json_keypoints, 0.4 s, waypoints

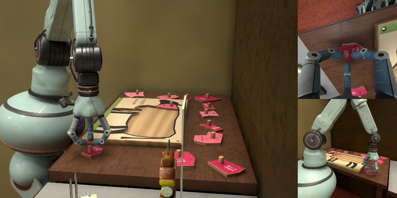R 208 -328 36, 0 0 -100, 70 72 0, 27, tips 0 -21 133, 19 11 133, -19 11 133. Base. Camera 524 -1312 424, -14 96 -24, 99 14 0
{"arm": {"points": [208.8, -327.9, 156.1, 191.9, -344.4, 36.2, 224.5, -310.7, 36.1], "thumb": [0.0, -21.1, 132.9], "index": [18.7, 10.6, 132.6], "middle": [-18.8, 11.0, 132.9]}, "base": [0.0, 0.0, 0.000]}

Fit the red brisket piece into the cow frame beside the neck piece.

{"arm": {"points": [208.3, -328.5, 135.0, 191.4, -345.1, 15.1, 224.2, -311.2, 15.0], "thumb": [0.0, -21.0, 132.9], "index": [18.6, 10.6, 132.0], "middle": [-19.5, 10.8, 132.2]}}
